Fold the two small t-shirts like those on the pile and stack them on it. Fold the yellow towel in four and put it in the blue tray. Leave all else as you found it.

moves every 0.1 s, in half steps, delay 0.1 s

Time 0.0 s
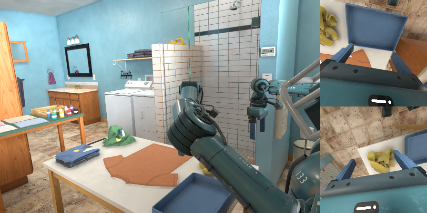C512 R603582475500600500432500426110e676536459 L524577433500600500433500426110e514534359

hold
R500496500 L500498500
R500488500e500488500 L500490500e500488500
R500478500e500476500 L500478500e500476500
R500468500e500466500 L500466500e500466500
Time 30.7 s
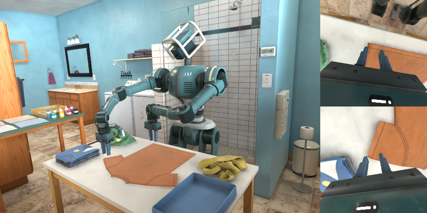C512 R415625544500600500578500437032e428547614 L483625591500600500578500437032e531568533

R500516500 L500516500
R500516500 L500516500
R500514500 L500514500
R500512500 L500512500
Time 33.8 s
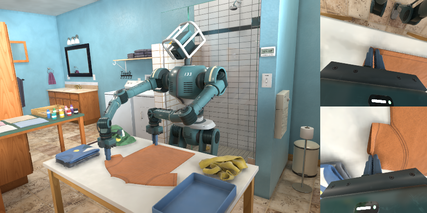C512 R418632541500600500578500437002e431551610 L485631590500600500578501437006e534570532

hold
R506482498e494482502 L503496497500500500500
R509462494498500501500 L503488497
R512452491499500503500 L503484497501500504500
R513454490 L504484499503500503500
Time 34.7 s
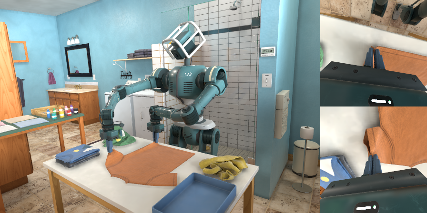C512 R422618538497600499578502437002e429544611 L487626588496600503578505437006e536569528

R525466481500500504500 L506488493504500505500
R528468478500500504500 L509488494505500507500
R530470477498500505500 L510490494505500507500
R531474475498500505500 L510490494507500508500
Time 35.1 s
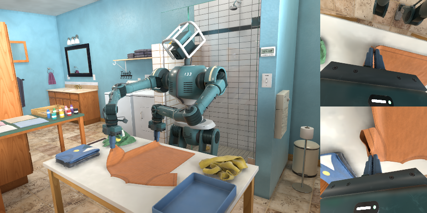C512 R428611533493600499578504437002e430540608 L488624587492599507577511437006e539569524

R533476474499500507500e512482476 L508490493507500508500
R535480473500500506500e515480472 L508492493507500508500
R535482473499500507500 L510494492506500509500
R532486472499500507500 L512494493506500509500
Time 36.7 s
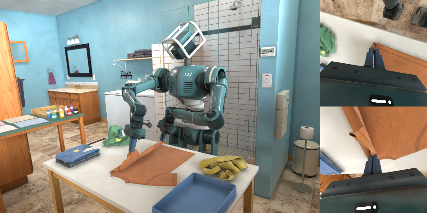C512 R457609510474596494576517437002e449539584 L497622580468591525571541443006e564571510

R524530480498500505500 L509510494505500507500
R524532480498500505500 L509510494504500505500
R523536482500500504500 L507510495504500505500
R520538485500500504500 L505512496504500505500
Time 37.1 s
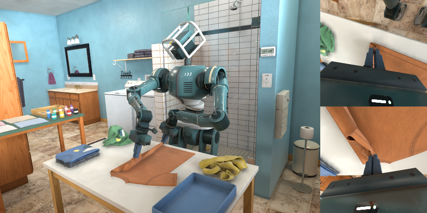C512 R462616505471595494575518437002e457543579 L498624579464589528569545444006e570572509

R516538487e533516487 L505514496504500505500
R513538488499500503500 L503514497503500503500
R512540491499500503500 L503514497503500503500
R510540494499500503500 L503512497
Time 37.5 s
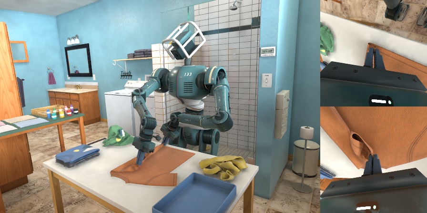C512 R466624503469595493575520436002e465547576 L499627578462587531568549445006e574573509

R507524495 L502508499
R501508497
L500500500
hold
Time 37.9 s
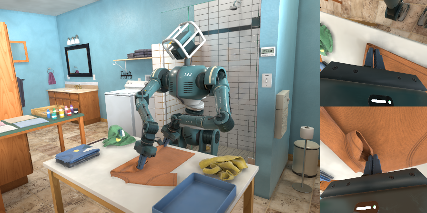C512 R467628502468594493574520436002e469551575 L500628578461587531568550446006e576574509

hold
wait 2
R506500498500500500510 L504498499500500500504
R509498494500500500519 L507496495500500500513
R512498491 L510496492
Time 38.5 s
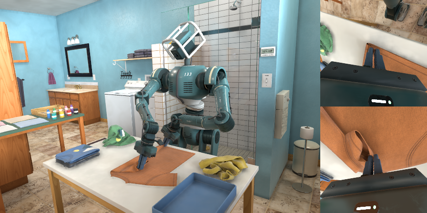C512 R467628501468594492574520436009e470551575 L500628578461587531567550446011e576574509

R510498492500500500518 L510496492500500500513
R510498492 L508494493
R510498492500500500512 L508494493500500500511
R510498492 L510496492
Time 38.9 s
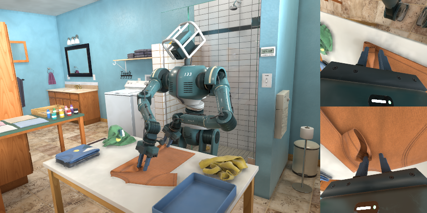C512 R469627499468594492574520436035e473551574 L502627576461587531567550446033e578573508

R510498492 L508496493
R507498495 L505498496
hold
R500500500
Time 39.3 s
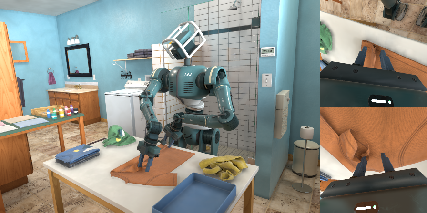C512 R471627498468595493575520436042e477551573 L503626575461587531567550446038e580572507

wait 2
R501502497494500500500 L503504497491500488500
R503504497487498499500 L507508495482500477500e447490502
R502504495483496496500 L508508493478500472500e437488504
R504502494481496497500 L509508490476500473500e438490508
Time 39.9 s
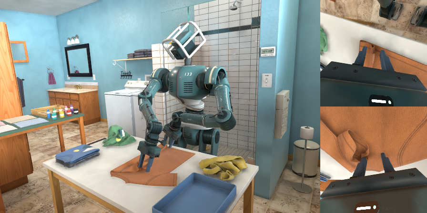C512 R472628498468594488575517436042e473551574 L504627574469591526571541443038e575571507

R509502494481498497500 L513506490476500473500e440492511
R510502494483498496500 L513504490478500472500e443492514
R508502493483496496500 L513504488478500472500e442490517
R510502492483496496500 L513502488480500476500
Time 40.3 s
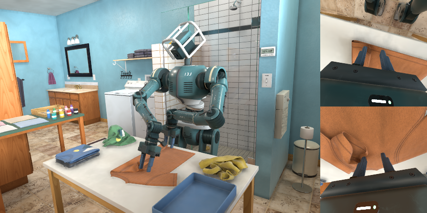C512 R473628497471592475577507436042e466551577 L507628572488599510577515438038e562569510

R512500491484498498500 L513500488487500484500
R514500488487498499500 L515500490
R516500487488498498500e502496495 L516500487
R517500484490498497500e505496496 L518498486
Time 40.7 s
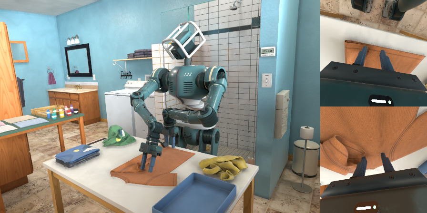C512 R475628494474589464578498438042e462552579 L510629570501600500578500437038e557568511

R514498486489498500500 L518498486
R509498490489498500500 L516498487
L510498492
L503498497
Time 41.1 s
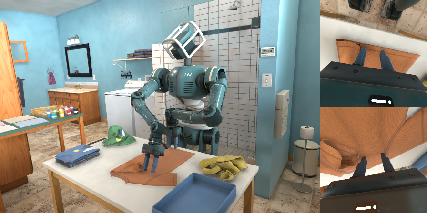C512 R478628492475586456579492439042e463551578 L513628567500600500578500437038e561567509

hold
hold
hold
R499488503504502500500 L508490493
R497474508509502501500 L516476485
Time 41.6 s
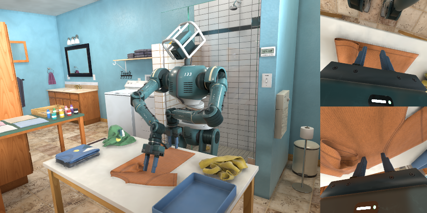C512 R479628492475586456579492439042e462551578 L514628566500600500578500437038e562567508

R496458510511502500500 L520462481
R493450516511502500500 L522452478
R493446520512502502500 L523446476
R494450522512500502500 L526446472
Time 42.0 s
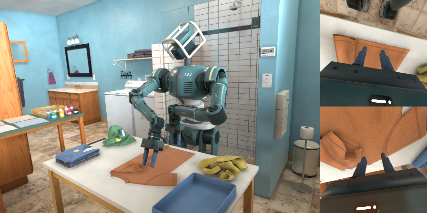C512 R478620494474589462578496438042e460546578 L518621562500600500578500437038e566562505

R496454527511500496500e477466507 L528448463e541458473
R495460536512500493496 L534450452500500500497e555450471
R497464546513500490500 L538450439e576452474
R501464556513500490496 L541446425e592450478
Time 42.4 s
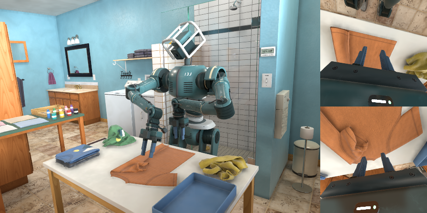C512 R476610500476592470578500437040e455539580 L524609555500600500578500437035e575554499

R506464562513500490500 L541446415
R510468569513500488500 L540448411
R513472570513500488500 L533454411
R517476569513500490496 L525462412500500500497
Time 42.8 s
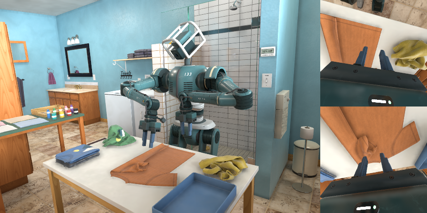C512 R478603513483596479578500438036e446535586 L533598537500600500578500437035e596543496

R523484564513502490500e480486519 L513474419
R530490559513502490500 L500482425
R536496552510500494500 L487492434
R543500547507500495500 L477498438
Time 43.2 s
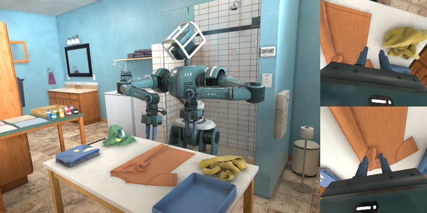C512 R482599527490599488578500437032e441532591 L536592520500600501577501437032e608538498

R549504543505500496500 L471504438e481496495
R557504540505500496500 L466506436e474496493
R564506535507500495500 L462508433e465500493
R569508533507500495500 L459512430e460502492
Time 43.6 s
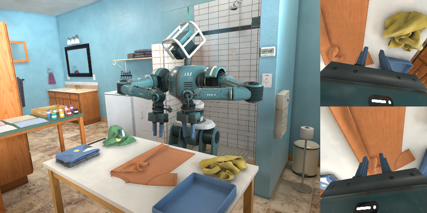C512 R493599537494599492578500437032e441533591 L530592506500600501578500437032e605537497

R577508530505500496500 L453516426
R582510527505500496500 L451518425498500501500
R590516524505500496500 L447524422
R595520522505500496500 L444530419
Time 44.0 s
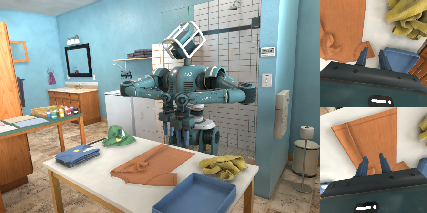C512 R509601543496600496578500437032e448536585 L520595491500600501578500437032e596538495

R601524520505500496500 L439538417
R595524516505500496500e569518462 L441540422
R560516510e543512478 L462526453
R521504504501500497500e511506496 L487510484
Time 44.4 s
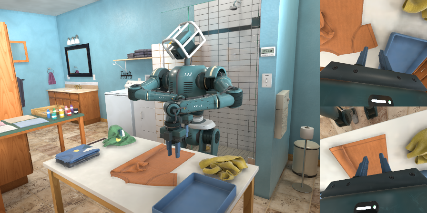C512 R530606547499600499578500437032e462541576 L508603473500600501578500437032e579542496

hold
hold
L480504515494500502500
L459510532493500505500
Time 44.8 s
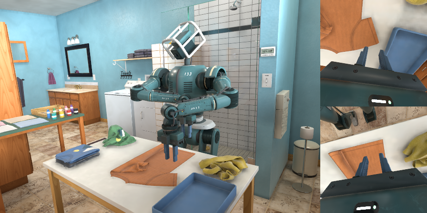C512 R533606548500600500578500437032e463542576 L506604471500600500578500437032e577542496

L443512546492500507500e469504504
L437512551492500507500
L433512553491500506500
L426514558491500506500
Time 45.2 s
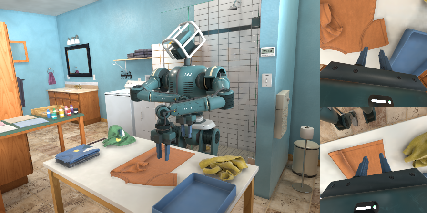C512 R533606548500600500578500437032e463542576 L496606480496600495578500437032e572543497

L424516558492500507500
L426516558492500507500
L428518557492500507500e443510525
L432518555492500507500e444508527
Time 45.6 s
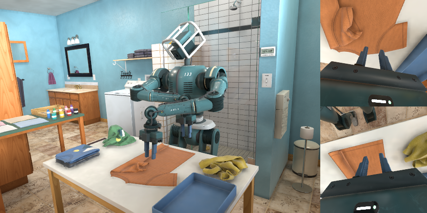C512 R533606548500600500578500437032e463542576 L480609492491599489578500437032e560546501

L438518549492500507500e447508528
L446520543491500506500
L460522533491500506500
L467524526494500507500
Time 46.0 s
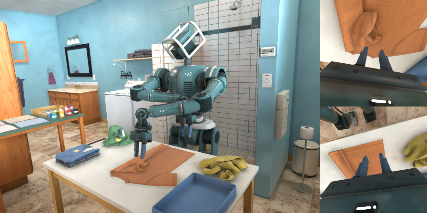C512 R533606548500600500578500437032e463542576 L466613503487598483578499437032e548548507

L477528518
L486534512
L489542511
L491544510498500501500
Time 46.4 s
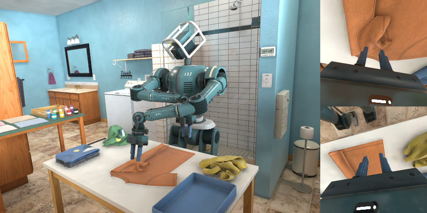C512 R533606548500600500578500437032e463542576 L461620507484597480578500437032e543552511

L495538509
L500528506
L508518503
L515510500
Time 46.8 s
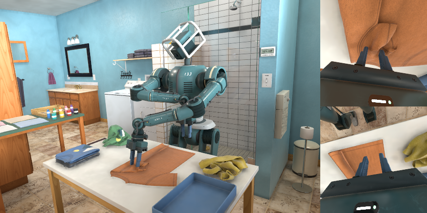C512 R533606548500600500578500437032e463542576 L460628509484597479578500437032e542556514

L525506497e521496483
L532504494
L537502490
L537502490
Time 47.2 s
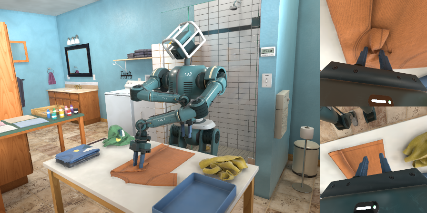C512 R533606548500600500578500437032e463542576 L465629509484596479578500437032e546556511

L536502492502500499500
L533500496503500497500
L533500497503500497500
L533500497503500497500
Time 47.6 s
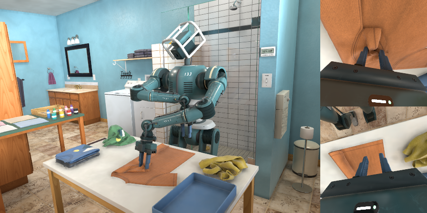C512 R533606548500600500578500437032e463542576 L472629507484597480578500437032e553556507

L533500496
L532500494504500499500
L531502492504500499500
L528500489503500497500
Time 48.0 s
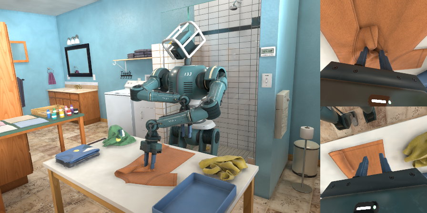C512 R533606548500600500578500437032e463542576 L479629506486597482578500437032e559556504

L518500491
hold
hold
hold
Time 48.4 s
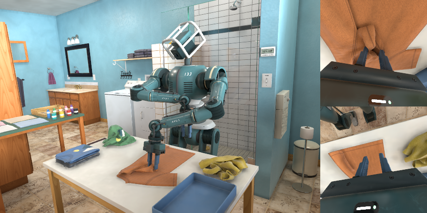C512 R533606548500600500578500437032e463542576 L483629504487598484578500437032e562556503

L509488490503500497500
L520474479507500495500
L525460471509500494500e521470483
L525452471510500494500
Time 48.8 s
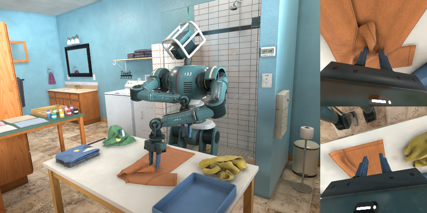C512 R533606548500600500578500437032e463542576 L486626502489599487578500437032e564554502

L526458468510500492500
L527468465508500493500
L529484460506500493500
L531494453505500496500
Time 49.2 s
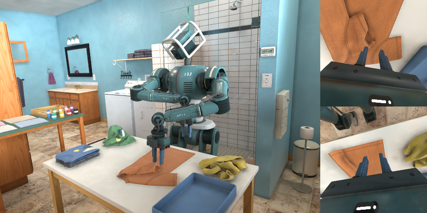C512 R533606548500600500578500437032e463542576 L491618494494600493578500437032e568549499

L533502448505500496500
L536504445505500496500
L535506443505500496500
L532504444505500496500
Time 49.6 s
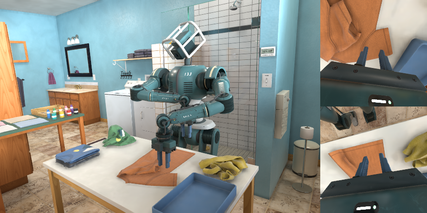C512 R533606548500600500578500437032e463542576 L499618483497600497578500437032e572548498

L527504450503500497500
L523502461503500497500e501492497
L513502480
L504500494
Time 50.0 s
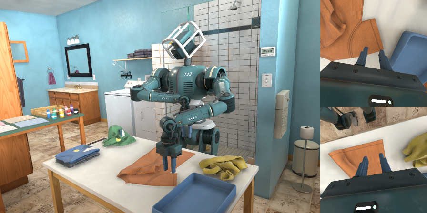C512 R533606548500600500578500437032e463542576 L504619473500600500578500437032e574548497

L500500500
hold
R497500497
R476500488497500503500
R453500480493500505504
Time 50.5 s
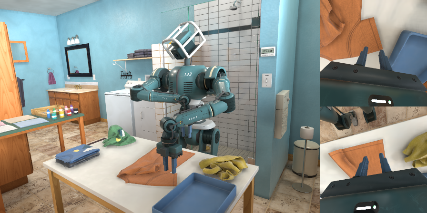C512 R532606548500600500578500437032e463542576 L504619473500600500578500437032e574547497

R434500475491500506500
R425500470493500505505
R417500464494500507500e457484526
R414500463492500507500e457482528
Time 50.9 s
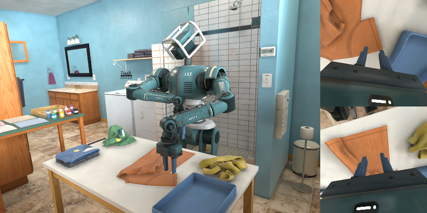C512 R520606543496600495578500437038e456540580 L504619473500600500578500437032e574547497

R414500463492500507500e463484526
R413500461491500506504e464488528
R415500461493500505500e469492525
R416500458494500507500e476490520
